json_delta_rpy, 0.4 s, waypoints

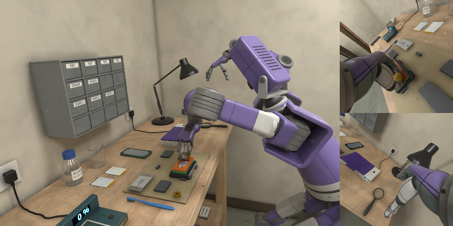R 377 -423 313, 0 0 -100, 100 0 0, 96, tips 15 -12 123, 21 106 124, 4 106 125, -13 107 122. L 464 129 66, 0 0 -100, -33 -95 0, 23, tips 15 -27 124, 24 -66 125, 7 -66 124, -10 -41 61. Base. Camera 248 986 497, 30 -92 -26, -96 -29 -8

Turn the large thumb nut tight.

{"right": {"position": {"x": -0.2, "y": 0.4, "z": 0.1}}, "left": {"position": {"x": 0.0, "y": 0.5, "z": 0.1}, "rotation": {"roll": -0.3, "pitch": -0.2, "yaw": -50.3}, "grip": 0.09, "thumb": {"thumb_x": 0.2, "thumb_y": -10.9, "thumb_z": -3.0}, "index": {"index_x": -0.2, "index_y": 3.1, "index_z": -1.0}, "middle": {"middle_x": -0.1, "middle_y": 4.4, "middle_z": -1.4}, "ring": {"ring_x": 0.0, "ring_y": -1.1, "ring_z": -3.8}}, "base": {"forward": 0.0, "left": 0.2, "turn_left": 0.0}}
